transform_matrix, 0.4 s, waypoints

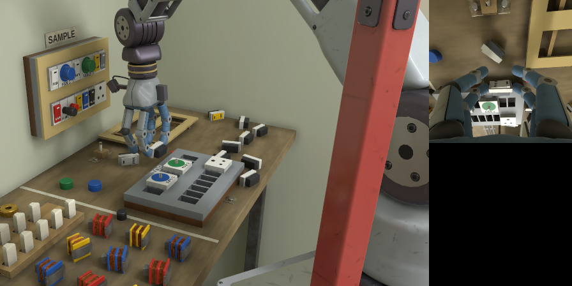R 875 125 833, -8 -4 -100, 61 -79 -1, 40, tips 18 -28 146, 18 28 146, -18 30 147, -18 -30 147. Base. Camera -35 469 1265, 80 -45 -40, -47 -88 5
matrix: 0.789 0.610 -0.076 0.875 0.609 -0.792 -0.043 0.125 -0.087 -0.012 -0.996 0.833; gripper: 0.040; thumb: 0.018 -0.028 0.146; index: 0.018 0.028 0.146; middle: -0.018 0.030 0.147; ring: -0.018 -0.030 0.147
base: 0.000 0.000 0.000

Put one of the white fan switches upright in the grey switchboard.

matrix: 0.516 0.816 -0.263 0.872 0.856 -0.474 0.208 0.155 0.045 -0.332 -0.942 0.848; gripper: 0.041; thumb: 0.018 -0.029 0.146; index: 0.018 0.028 0.147; middle: -0.018 0.029 0.147; ring: -0.018 -0.029 0.147
